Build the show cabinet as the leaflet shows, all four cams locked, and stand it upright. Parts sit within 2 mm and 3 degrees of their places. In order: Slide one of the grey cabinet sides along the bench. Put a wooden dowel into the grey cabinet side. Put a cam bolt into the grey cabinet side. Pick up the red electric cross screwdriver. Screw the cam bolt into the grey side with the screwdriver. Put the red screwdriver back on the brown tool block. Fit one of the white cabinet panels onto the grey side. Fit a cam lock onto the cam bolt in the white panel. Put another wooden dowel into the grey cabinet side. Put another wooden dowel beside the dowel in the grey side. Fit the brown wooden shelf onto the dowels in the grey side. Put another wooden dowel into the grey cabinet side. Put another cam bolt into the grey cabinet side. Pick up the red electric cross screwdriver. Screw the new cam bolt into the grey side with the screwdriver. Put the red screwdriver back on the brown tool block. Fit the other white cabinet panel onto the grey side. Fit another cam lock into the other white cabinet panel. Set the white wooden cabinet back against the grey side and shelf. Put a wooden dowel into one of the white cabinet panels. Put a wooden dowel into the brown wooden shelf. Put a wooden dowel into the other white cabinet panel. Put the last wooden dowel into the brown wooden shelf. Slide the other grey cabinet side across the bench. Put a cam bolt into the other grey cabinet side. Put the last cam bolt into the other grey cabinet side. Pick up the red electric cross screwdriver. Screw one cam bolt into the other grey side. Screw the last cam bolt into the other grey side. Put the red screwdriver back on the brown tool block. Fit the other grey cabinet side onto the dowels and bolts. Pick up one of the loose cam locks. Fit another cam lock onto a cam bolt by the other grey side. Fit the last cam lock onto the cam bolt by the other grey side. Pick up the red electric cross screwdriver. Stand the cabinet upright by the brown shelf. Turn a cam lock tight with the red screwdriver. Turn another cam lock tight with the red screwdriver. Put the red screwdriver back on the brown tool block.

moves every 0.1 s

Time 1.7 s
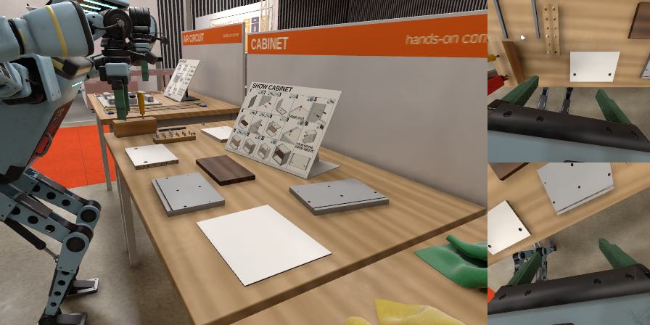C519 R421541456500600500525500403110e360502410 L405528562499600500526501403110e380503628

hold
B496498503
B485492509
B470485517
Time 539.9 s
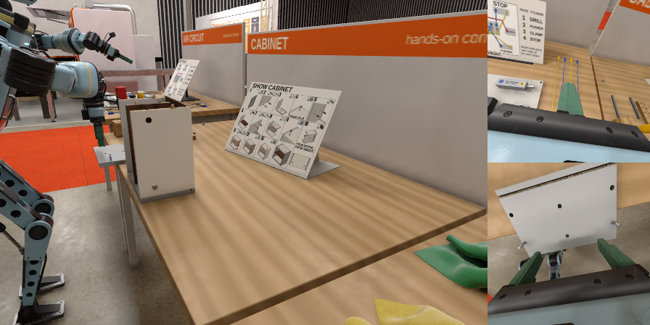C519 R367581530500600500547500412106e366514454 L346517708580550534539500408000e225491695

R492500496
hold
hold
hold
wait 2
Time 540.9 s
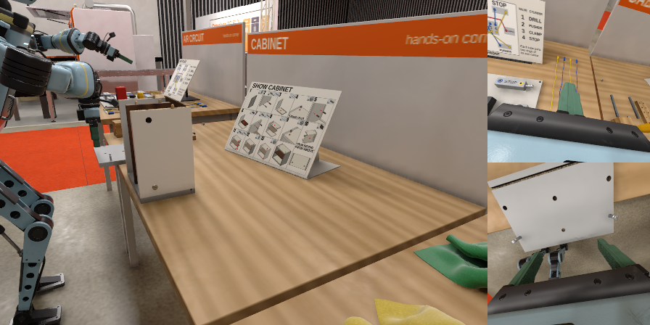C519 R365581527500600500547500412106e365513451 L346517706580550534539500408000e225491694

B496489500
B495486500
B494484500
B494481500
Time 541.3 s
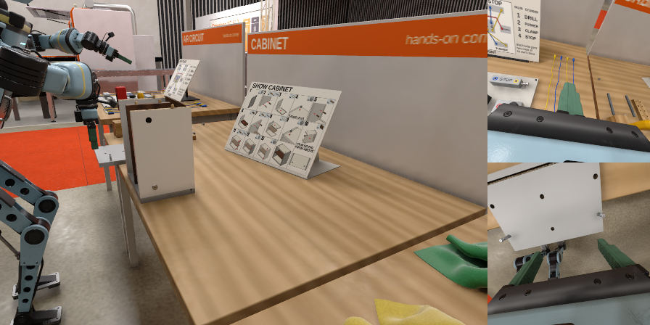C519 R366581520500600500547500412106e366513445 L347517700580550534539500408000e226491688

B493479500
B492477500
B492475500
B491473500
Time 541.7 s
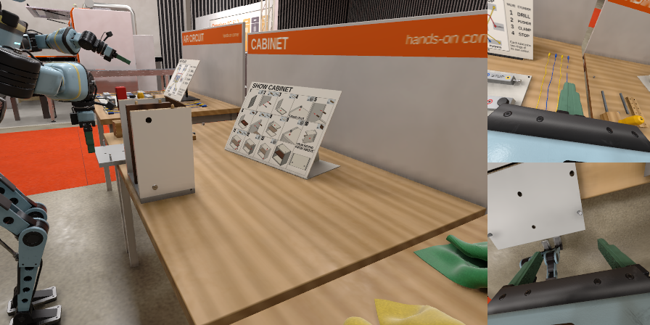C519 R368581509500600500547500412106e368513435 L349517689580550534539500408000e228491678

B490471500
B489469501
B489468501
B489466500
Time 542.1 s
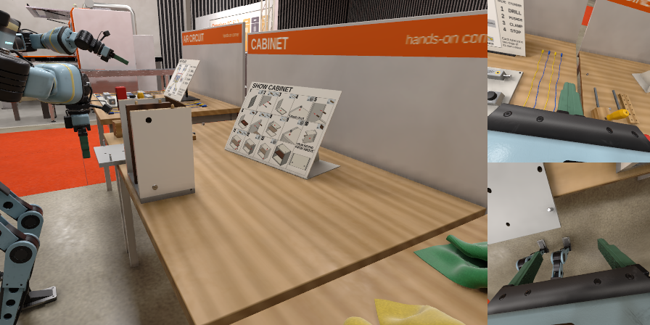C519 R370581495500600500547500412106e370513421 L351517675580550534539500408000e230491664

B488465500
B487464500
B487463500
B487461500
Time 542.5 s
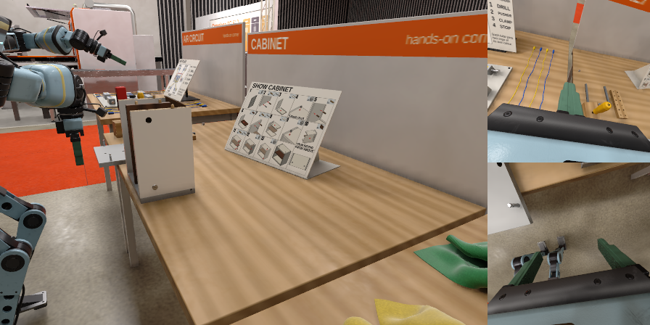C519 R372581481500600500547500412106e373513405 L353517661580550534539500408000e232491648

B487460500
B487460500
B486460500
B486460501
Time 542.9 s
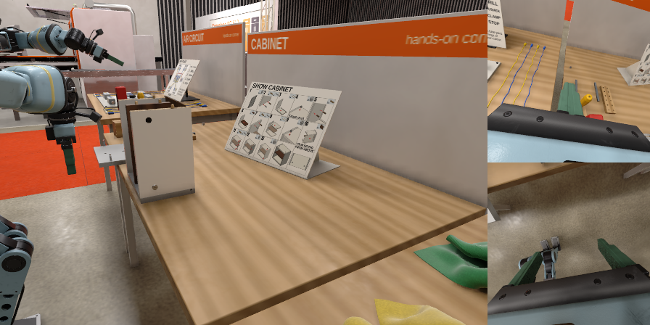C519 R376581461500600500547500412106e376513387 L357517641580550534539500408000e236491630

B486460501
B486460500
B486460500
B487460500
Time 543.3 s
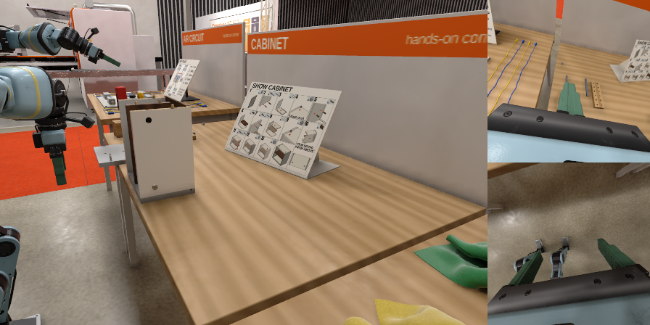C519 R379581443500600500547500412106e379513369 L359517623579550534540500408000e238491612

B487460500
B487461500
B487462500
B487464500
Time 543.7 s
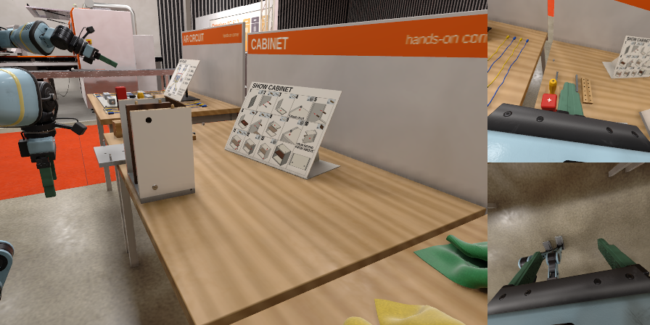C519 R382581425500600500547500412106e382513352 L363517605579550534540500408000e241491594

B488465500
B488466500
B489467500
B490469501
